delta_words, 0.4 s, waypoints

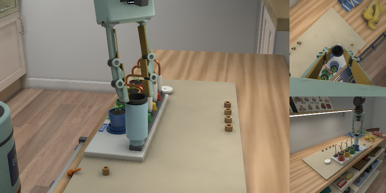R -25 367 964, 13 97 -22, -88 0 -48, 53. Base. Camera 1412, 0 37 93, 100 1 0

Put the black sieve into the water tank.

R down 4 tipaway 0 close 6 B500500500
